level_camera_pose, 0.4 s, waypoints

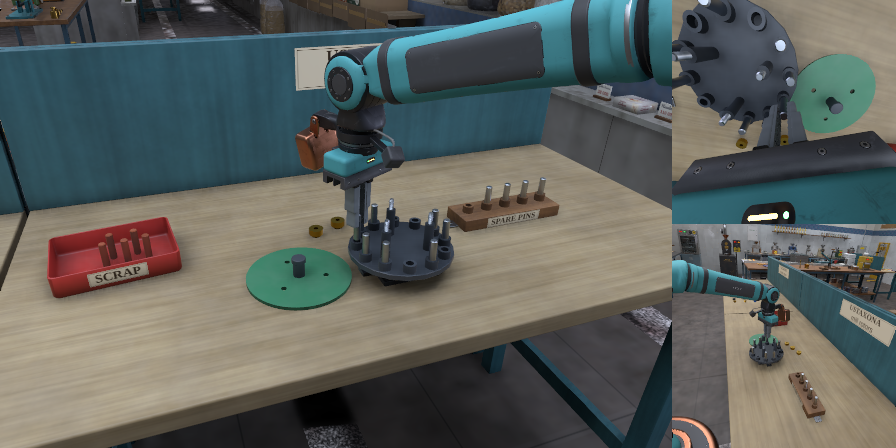R 36 396 747, 0 100 0, -70 0 -71, 11. Base. Camera 1294, 0 48 88, 100 0 0
R509599437500600500430500429011 B500500500

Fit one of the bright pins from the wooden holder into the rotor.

R509603437500600500430500429000
